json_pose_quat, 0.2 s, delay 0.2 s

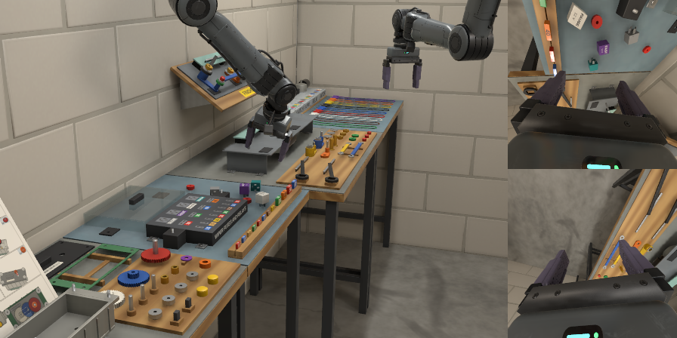R 504 -218 285, 0 0 -100, 0 100 0, 94. L 282 292 150, 42 10 -90, 47 82 31, 94. Base. Camera -1393 677 610, 94 -20 -29, -21 -98 0
{"right": {"position": [0.504, -0.218, 0.285], "rotation": [0.000, 0.000, -1.000, 0.000], "gripper": 0.094}, "left": {"position": [0.282, 0.292, 0.150], "rotation": [0.193, 0.277, 0.935, 0.110], "gripper": 0.094}, "base": [0.000, 0.000, 0.000]}

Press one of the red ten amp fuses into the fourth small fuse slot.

{"right": {"position": [0.504, -0.218, 0.284]}, "left": {"position": [0.115, 0.359, 0.143], "rotation": [0.100, 0.286, 0.952, 0.045]}}
